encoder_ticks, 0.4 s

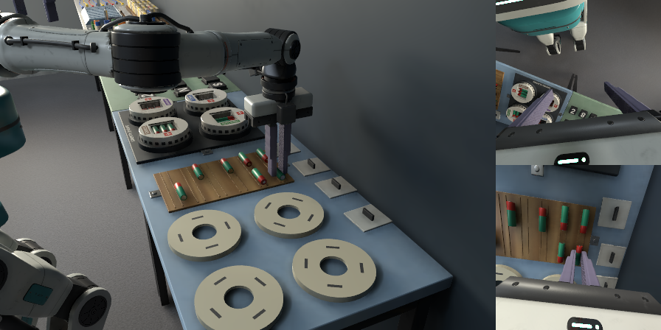R joints 100 80 -111 81 -87 80 -58, 416 -561 14, 0 0 -100, 85 -53 0, 13. L joints 125 30 -86 109 -53 100 -97, 328 89 285, 0 0 -100, 0 100 0, 128. Torso joints 303. Base. Camera -248 -979 483, 69 52 -51, 59 -81 -2
3191,2962,786,2975,1062,2955,1392,13,3475,2390,1070,3286,1439,3181,946,128,303,0,0,2048

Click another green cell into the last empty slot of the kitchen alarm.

3203,2962,796,2984,1060,2977,1412,0,3475,2391,1070,3287,1439,3181,946,128,303,0,0,2048
